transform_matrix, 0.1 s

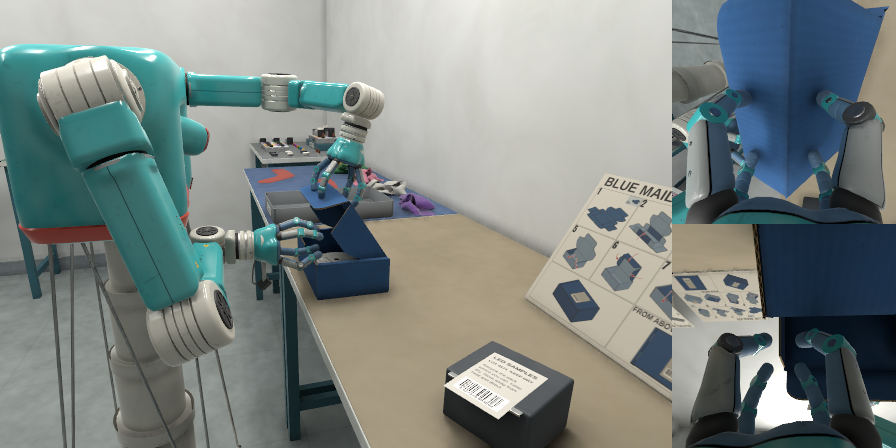R 364 -89 925, 100 -7 -3, 6 68 73, 39, tips 0 -26 123, 26 0 123, 0 26 123, -27 0 123. L 433 9 1001, -31 1 -95, 69 69 -22, 92, tips 0 53 123, 53 0 123, 0 -53 123, -52 0 123. Base. Camera 166 -933 1229, 26 92 -29, 96 -28 0
right matrix: 0.031 0.065 0.997 0.364 0.729 0.681 -0.067 -0.089 -0.683 0.730 -0.026 0.925; gripper: 0.039; thumb: 0.000 -0.026 0.123; index: 0.026 0.000 0.123; middle: 0.000 0.026 0.123; ring: -0.027 0.000 0.123
left matrix: -0.652 0.692 -0.311 0.433 0.726 0.688 0.010 0.009 0.220 -0.219 -0.951 1.001; gripper: 0.092; thumb: 0.000 0.053 0.123; index: 0.053 0.000 0.123; middle: 0.000 -0.053 0.123; ring: -0.052 0.000 0.123
base: 0.000 0.000 0.000

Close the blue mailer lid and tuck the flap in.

right matrix: 0.029 0.086 0.996 0.365 0.748 0.659 -0.079 -0.095 -0.663 0.748 -0.045 0.925; gripper: 0.042; thumb: 0.000 -0.030 0.123; index: 0.030 0.000 0.123; middle: 0.000 0.030 0.123; ring: -0.031 0.000 0.123
left matrix: -0.654 0.694 -0.301 0.432 0.726 0.687 0.008 0.009 0.213 -0.213 -0.953 0.999; gripper: 0.093
